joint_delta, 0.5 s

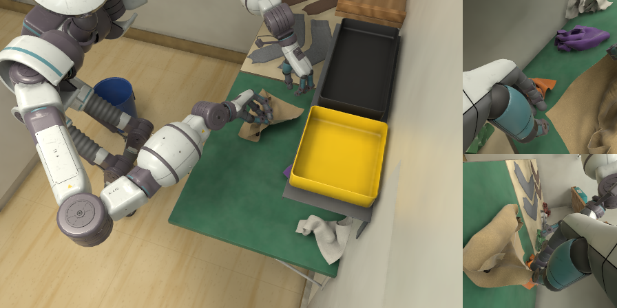R joints 114 47 -82 119 55 -31 -21, 757 24 903, 71 20 -67, -8 98 20, 0, tips 20 47 154, 31 62 155, 5 60 154. L joints 135 53 -99 103 77 -54 31, 819 194 896, 0 -1 -100, -91 41 0, 17, tips 21 -40 153, 30 -76 155, 6 -77 154. Torso joints 284. Base. Camera 931 -805 1918, -19 53 -83, 95 32 -1

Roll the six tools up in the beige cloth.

R474504519520443502527500t502513496i499491497m500497499 L504519493535453522550507t500504500i500496500m500496500 T501 B500500500
